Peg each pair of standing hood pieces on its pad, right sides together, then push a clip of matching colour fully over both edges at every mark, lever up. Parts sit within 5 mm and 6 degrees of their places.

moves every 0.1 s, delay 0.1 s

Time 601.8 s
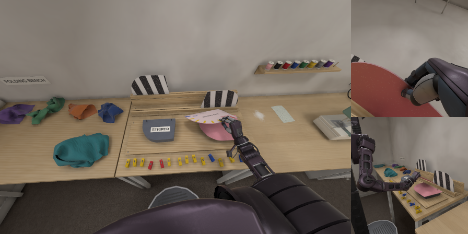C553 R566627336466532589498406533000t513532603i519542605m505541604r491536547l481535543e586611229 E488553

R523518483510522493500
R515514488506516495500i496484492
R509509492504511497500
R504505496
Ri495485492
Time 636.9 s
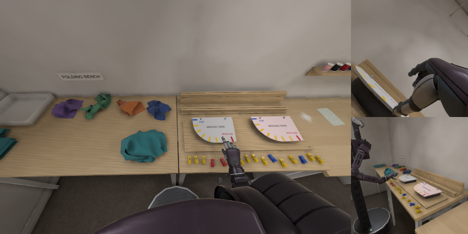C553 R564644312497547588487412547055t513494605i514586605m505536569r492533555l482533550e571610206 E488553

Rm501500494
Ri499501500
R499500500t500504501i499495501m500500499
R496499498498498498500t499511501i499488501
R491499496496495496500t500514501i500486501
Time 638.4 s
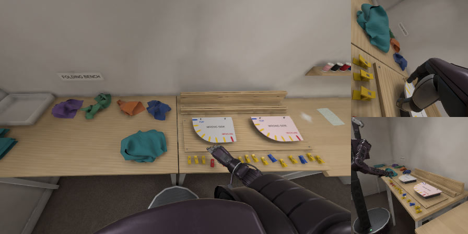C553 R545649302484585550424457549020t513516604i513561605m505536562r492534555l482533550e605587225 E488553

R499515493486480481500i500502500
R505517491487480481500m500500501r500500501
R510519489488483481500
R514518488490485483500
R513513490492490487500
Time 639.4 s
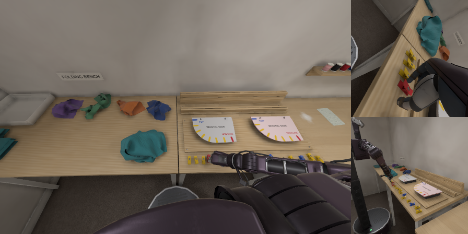C553 R552660295506597525402500522021t513516605i513562605m505536562r492534556l482533550e613570257 E488553

R498500500
hold
R497499503
R492498508500499500500
R489499513
R487501515
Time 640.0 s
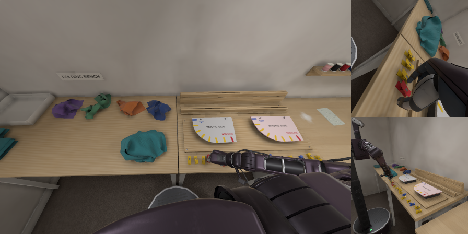C553 R550659297505597526402500521021t513516605i513562605m505536562r492534556l482533550e612572259 E488553

R489501512
R494500506500499500500
hold
R499500500
hold
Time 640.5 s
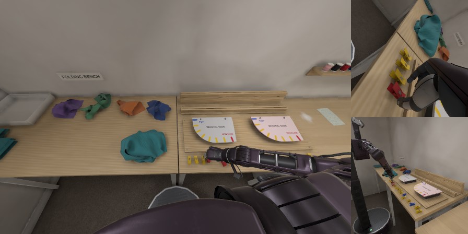C553 R547660301505597526402500520021t513516605i513562605m505536562r492534556l482533550e611574261 E488553

R499499500
R499494500
R499487500
R499478500
R500472500
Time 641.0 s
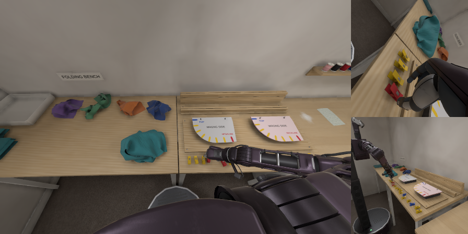C553 R547655301505597526402500520021t513516605i513562605m505536562r492534556l482533550e612570261 E488553

R499474500
R499481500
R499490500
R499496500
hold
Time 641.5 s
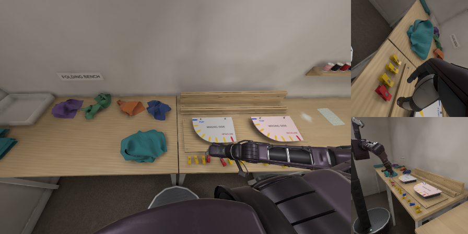C553 R548647300505597526402500520021t513516605i513562605m505536562r492534556l482533550e614562263 E488553

hold
hold
B499495501
B497487503
B495477506
B492469508
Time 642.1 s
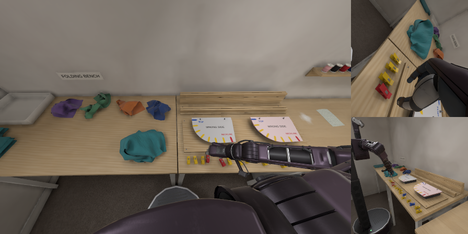C553 R548647301505597526402500520021t513516605i513562605m505536562r492534556l482533550e615562263 E488553

B490460509
B489454511
B489448512
B488444514
B487441514
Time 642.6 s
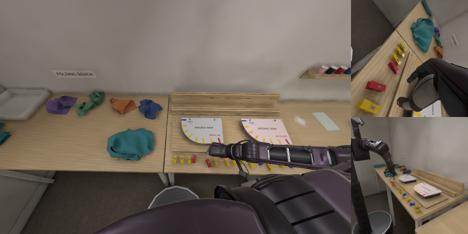C553 R548647301505597526402500520021t513516605i513562605m505536562r492534556l482533550e614562263 E488553

B486440515
B486440514
B487443514
B488447513
B489453511
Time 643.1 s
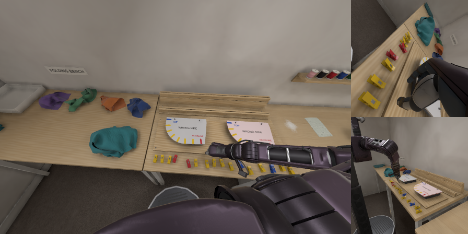C553 R547648301505597526402500520021t513516605i513562605m505536562r492534556l482533550e613562263 E488553

B490458510
B492466508
B494474506
B496484504
hold
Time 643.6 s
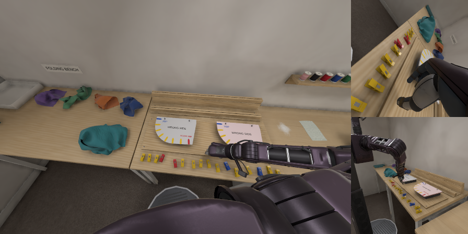C553 R547648301505597526402500520021t513516605i513562605m505536562r492534556l482533550e612563263 E488553

hold
hold
hold
hold
R492500500
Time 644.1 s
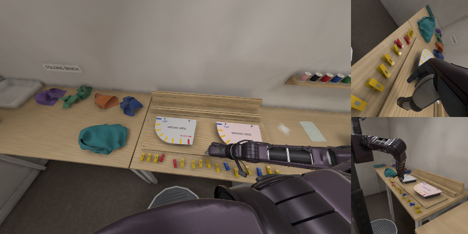C553 R548647301505597526402500520021t513516605i513562605m505536562r492534556l482533550e614562263 E488553

R481501500498501500500
R464503501496502501500
R451506502495503501500
R442509502494503502500
R438511502493504502500
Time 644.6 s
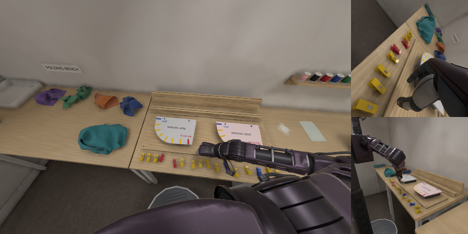C553 R531650301504598520403500524021t513516605i513562605m505536562r492534556l482533550e607583262 E488553

R436513502492504502500
R435513502492504502500
R436513502492504502500
R437513501492504503500
R440512501493504502500
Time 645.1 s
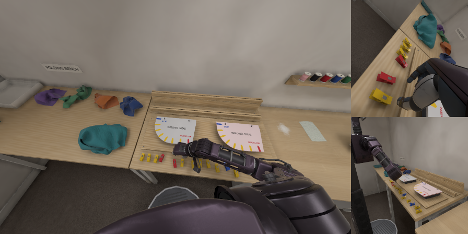C553 R501656301502600506405500530021t513516605i513562605m505536562r492534556l482533550e583611267 E488553

R444511501494503502500
R456508501
R470505500498501501500
R485502500
hold
